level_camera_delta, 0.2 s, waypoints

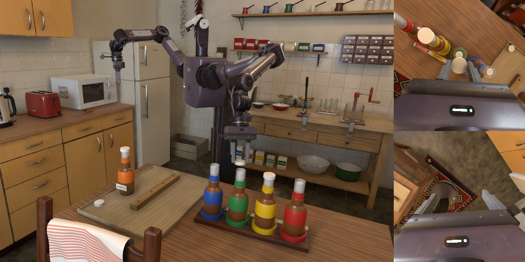R -495 222 1777, 0 100 0, -33 0 94, 110. L 167 390 928, 1 92 -38, -100 0 -4, 39. Base. Camera 646, 1 29 96, 100 -3 0

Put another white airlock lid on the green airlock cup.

R500500499500500500500 L501507484500500500491 B500500500
